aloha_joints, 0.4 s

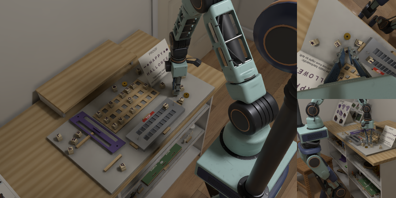R joints 15 38 -10 117 14 27 95, 424 -168 53, 0 0 -100, -76 65 0, 15. Torso joints 392. Base. Camera -126 626 1095, 44 -49 -76, -76 -65 -2
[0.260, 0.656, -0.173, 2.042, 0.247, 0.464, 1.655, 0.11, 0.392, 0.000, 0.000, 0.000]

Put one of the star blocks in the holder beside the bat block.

[0.248, 0.566, -0.178, 2.056, 0.197, 0.536, 1.594, 0.06, 0.392, 0.000, 0.000, 0.000]
